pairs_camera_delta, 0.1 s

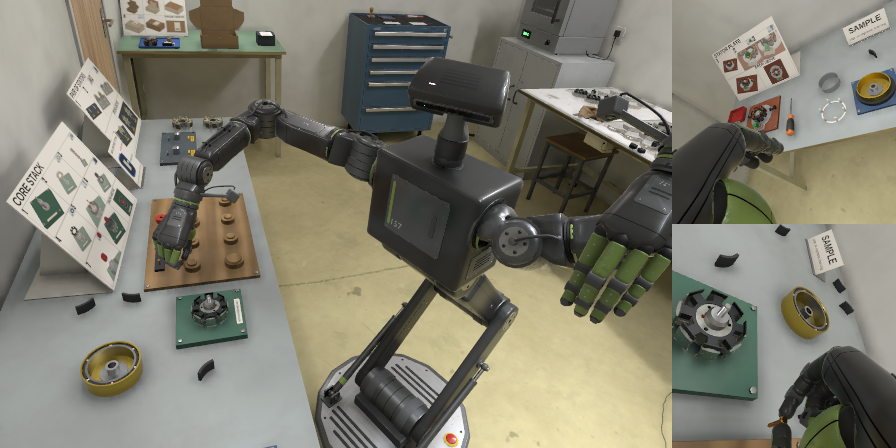R -366 95 1069, -17 80 57, -21 53 -82, 0, tips 18 35 107, 19 54 108, 7 43 70, -10 41 63, -21 39 57. L 312 66 542, -7 82 56, 76 -32 57, 96, tips 15 12 123, 21 -106 124, 4 -106 125, -13 -107 122, -28 -104 102. Base. Camera 774, 7 -82 -56

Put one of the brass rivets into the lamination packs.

R: position x=+30 y=+26 z=-33 rotation rx=+0.6 ry=-15.7 rz=-9.8 thumb thumb_x=-1 thumb_y=+2 thumb_z=-1 index index_x=+0 index_y=-2 index_z=-1 middle middle_x=+0 middle_y=+0 middle_z=+0 ring ring_x=+0 ring_y=+0 ring_z=+0 little little_x=+0 little_y=+0 little_z=+0 | L: position x=+0 y=+1 z=+0 | base forward=+0 left=+0 turn_left=+0.0
